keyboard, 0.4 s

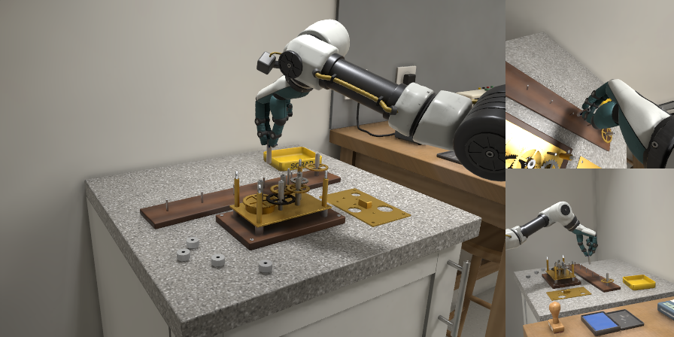R 36 234 865, -5 100 7, -56 -8 82, 0, tips 16 39 124, 24 55 126, 6 53 125, -10 42 60, -21 40 54. Base. Camera 1227, 0 32 95, 100 0 0

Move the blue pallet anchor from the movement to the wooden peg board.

> a7 f24 w10 k3 j1 x1
